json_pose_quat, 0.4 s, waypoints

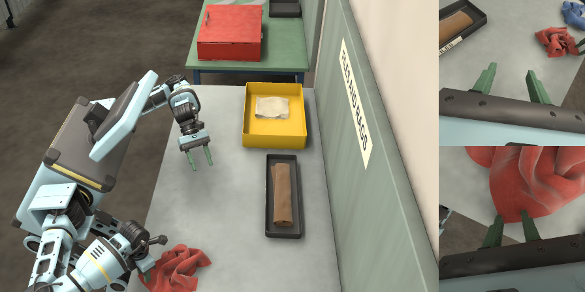R 348 -365 20, 0 -1 -100, 72 -69 1, 32. L 506 9 176, 38 -66 -65, -86 -50 1, 54. Base. Camera 704 -1144 1276, -9 75 -65, 100 9 -3
{"right": {"position": [0.348, -0.365, 0.020], "rotation": [0.004, 0.920, 0.392, -0.002], "gripper": 0.032}, "left": {"position": [0.506, 0.009, 0.176], "rotation": [0.213, 0.787, -0.451, 0.362], "gripper": 0.054}, "base": [0.000, 0.000, 0.000]}

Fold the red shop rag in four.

{"right": {"position": [0.348, -0.365, 0.012]}}
